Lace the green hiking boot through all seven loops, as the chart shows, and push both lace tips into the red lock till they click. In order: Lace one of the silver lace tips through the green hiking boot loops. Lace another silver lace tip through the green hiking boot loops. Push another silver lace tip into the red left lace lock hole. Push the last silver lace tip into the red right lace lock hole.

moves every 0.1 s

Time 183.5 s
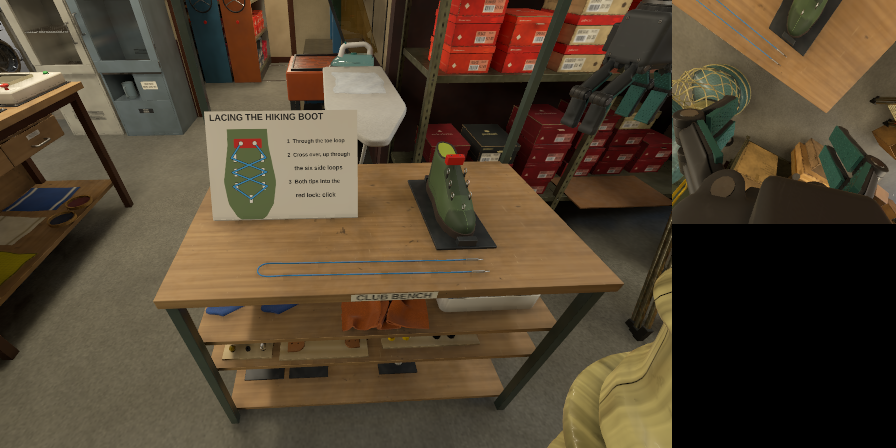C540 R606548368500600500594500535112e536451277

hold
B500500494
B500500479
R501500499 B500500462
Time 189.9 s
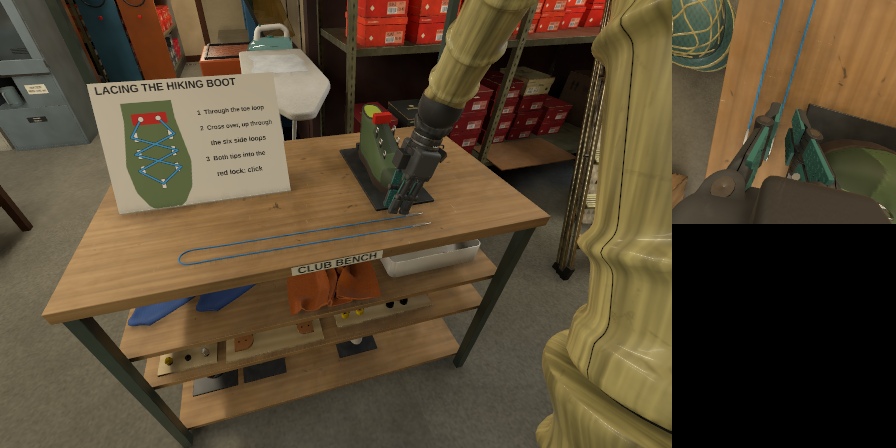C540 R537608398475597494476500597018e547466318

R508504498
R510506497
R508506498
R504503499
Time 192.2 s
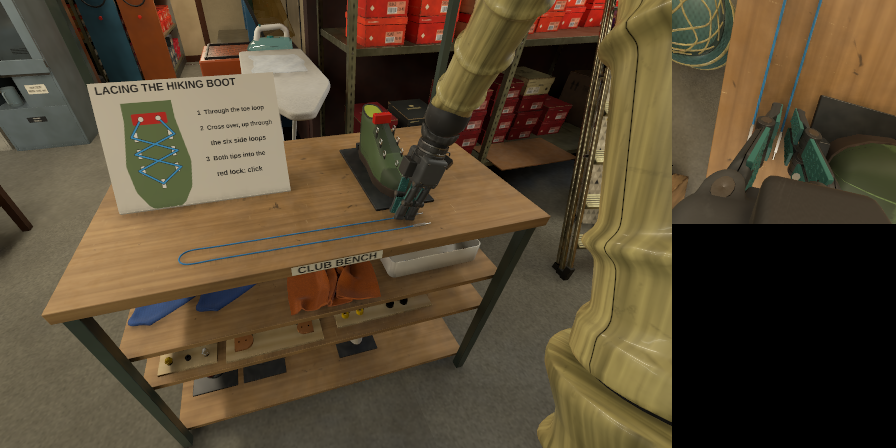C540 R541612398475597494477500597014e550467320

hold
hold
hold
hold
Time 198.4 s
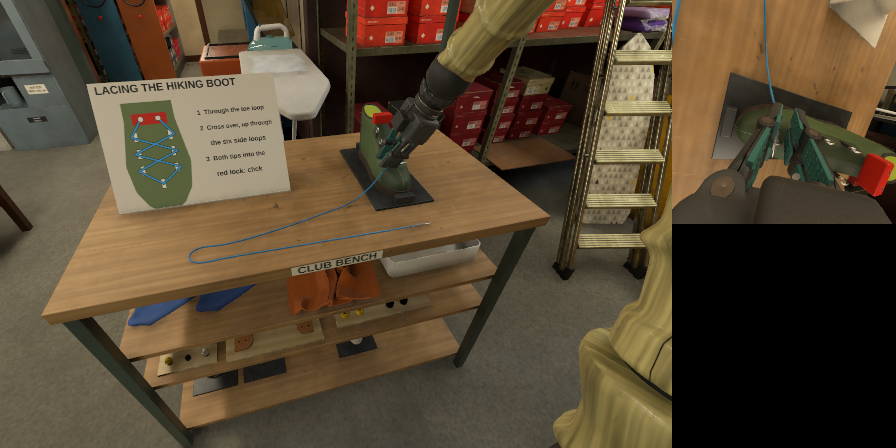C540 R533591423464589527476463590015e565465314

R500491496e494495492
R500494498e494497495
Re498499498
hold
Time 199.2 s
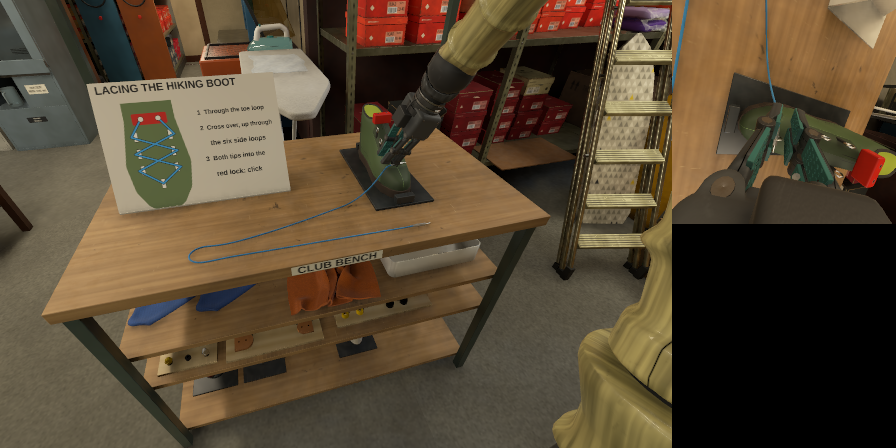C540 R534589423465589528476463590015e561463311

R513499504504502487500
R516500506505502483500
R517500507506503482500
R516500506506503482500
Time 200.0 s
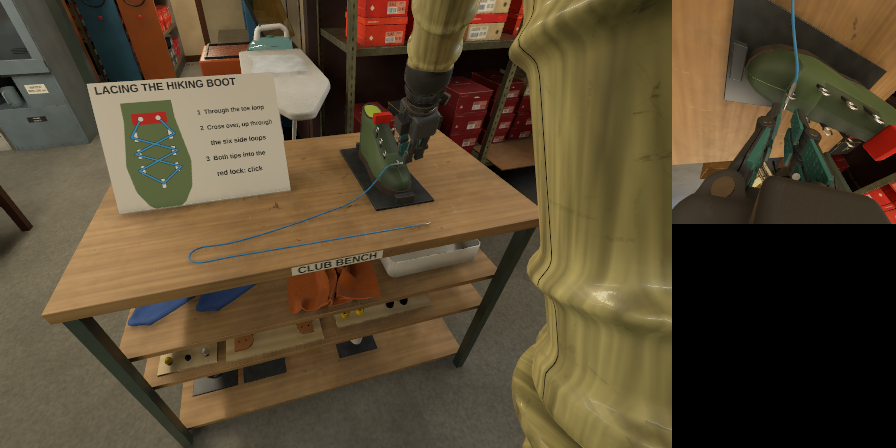C540 R548589428510590543464463586015e523464310

R502513506501501496500
R499510505
R499505501
R500506501
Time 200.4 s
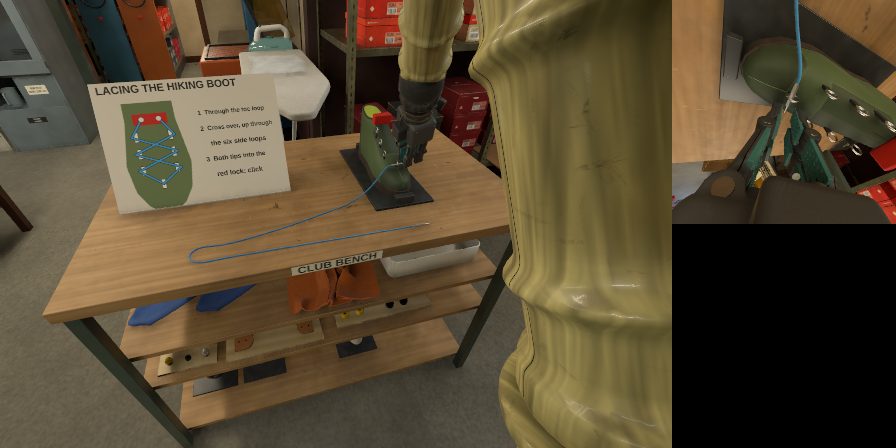C540 R548592430513589544464463586015e518467313

R500505501500500499485
hold
hold
hold
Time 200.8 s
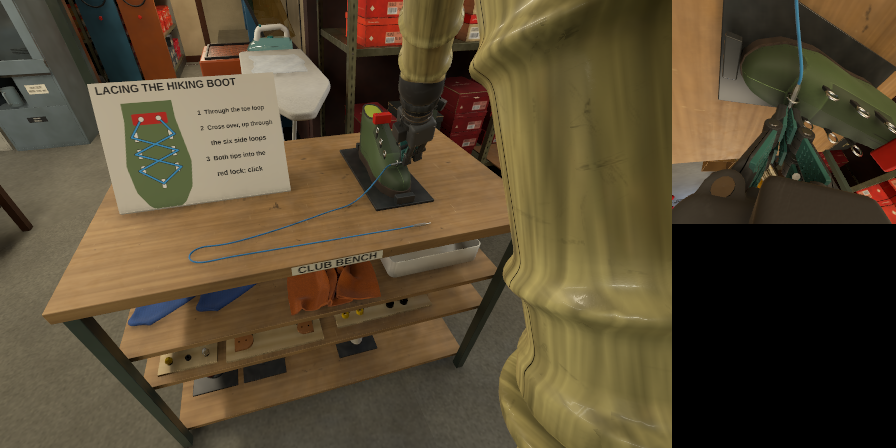C540 R548593430513589544464463585002e518467312

hold
hold
hold
hold
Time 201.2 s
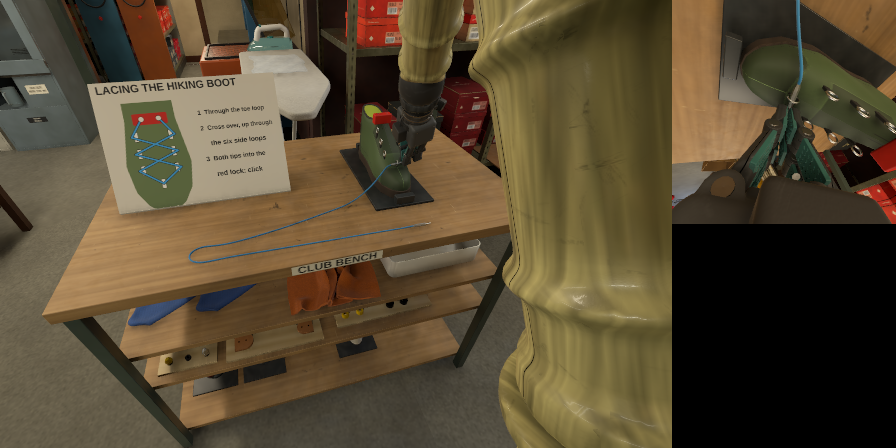C540 R548593430514589544464463585002e518467313

hold
hold
hold
hold
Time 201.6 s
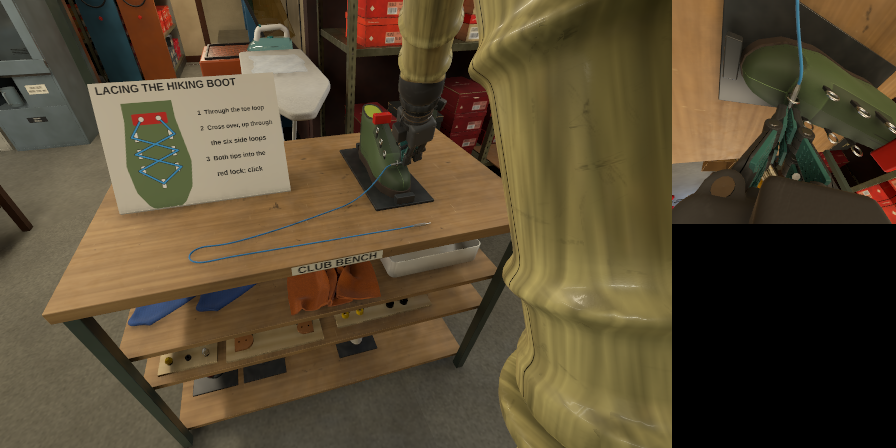C540 R548593430514589544464463585002e518467313

hold
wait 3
Re509499503
Re518497503
Re521496503
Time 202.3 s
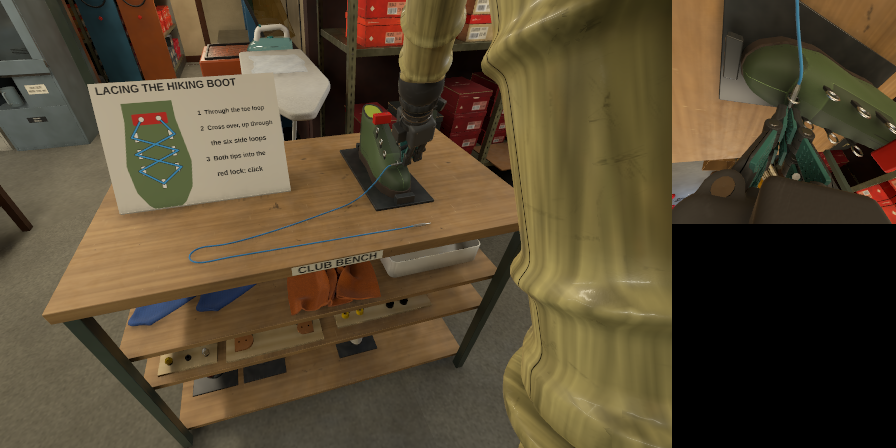C540 R548593430514589544464463586002e521466313

Re520497503
Re520498503
Re520498503
R500503501e520498503
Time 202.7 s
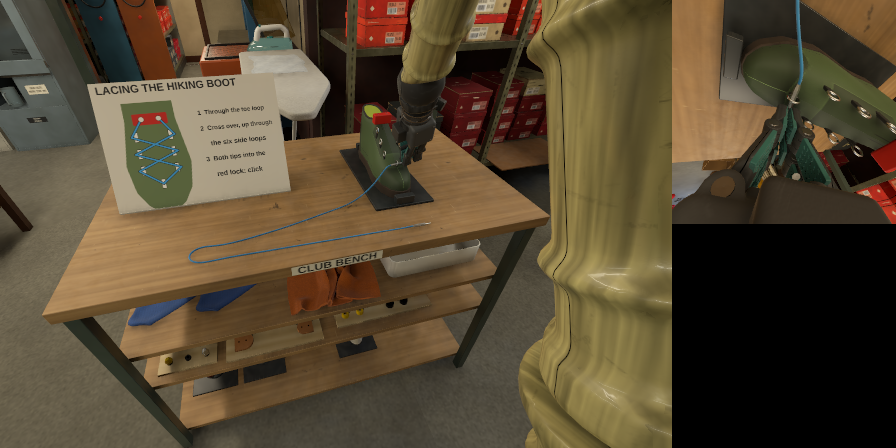C540 R548593430514589544464463585002e530464313

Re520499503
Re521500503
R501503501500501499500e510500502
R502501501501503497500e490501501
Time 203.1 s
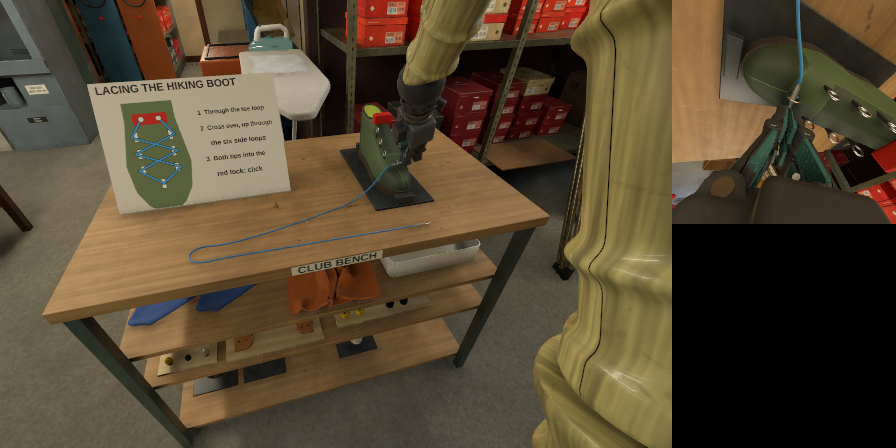C540 R548593430514589544464463586002e537463313

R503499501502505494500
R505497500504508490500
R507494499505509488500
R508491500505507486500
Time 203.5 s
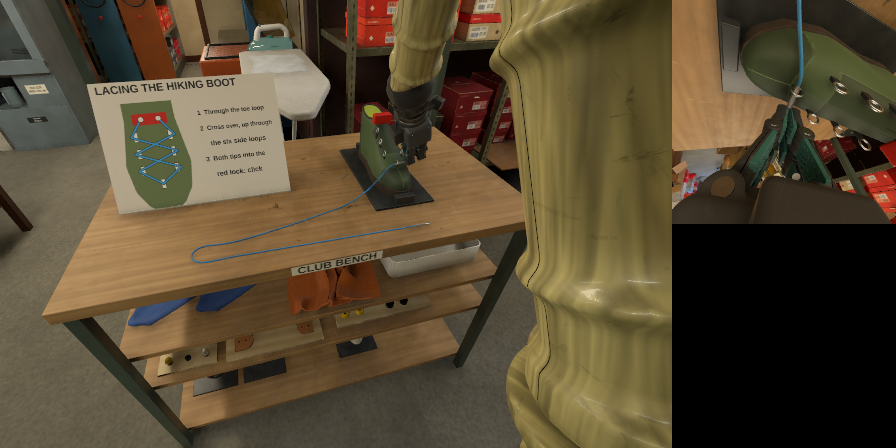C540 R551592429529584546468463587002e518466311

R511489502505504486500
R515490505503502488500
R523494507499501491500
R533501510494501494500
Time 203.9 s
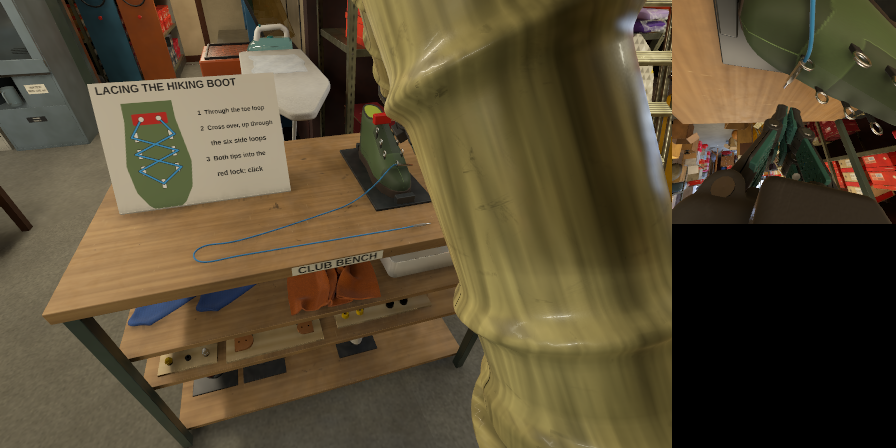C540 R558588431544576547465466587000e502473312

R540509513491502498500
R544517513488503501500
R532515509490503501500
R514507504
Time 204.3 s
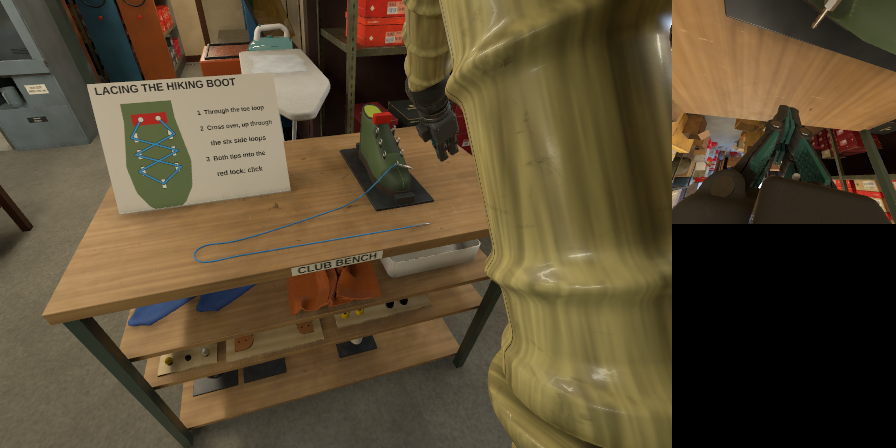C540 R573593436546582535468479592000e519474324

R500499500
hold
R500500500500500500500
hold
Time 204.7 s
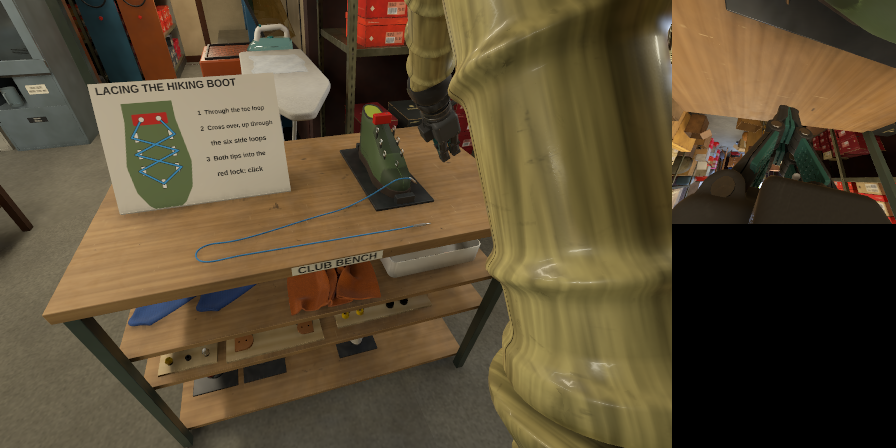C540 R574594436546582533468481593000e519474325

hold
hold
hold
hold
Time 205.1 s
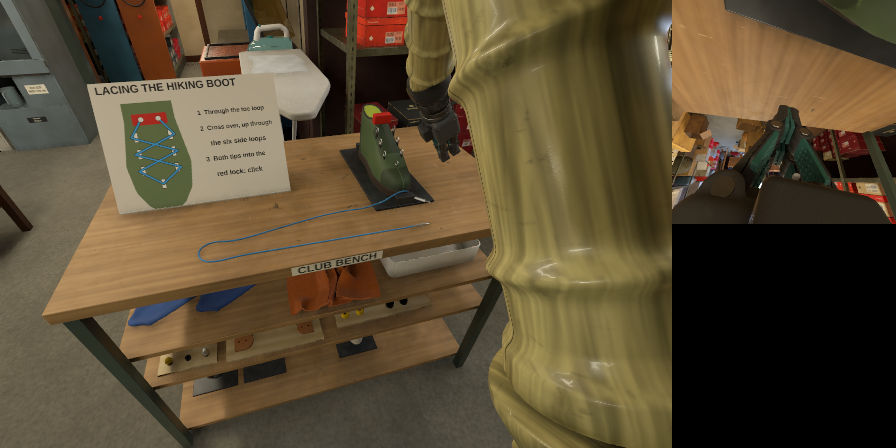C540 R574594437546582533468481593000e519474325

hold
hold
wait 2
R498500495499503501518
R495500489498506503500
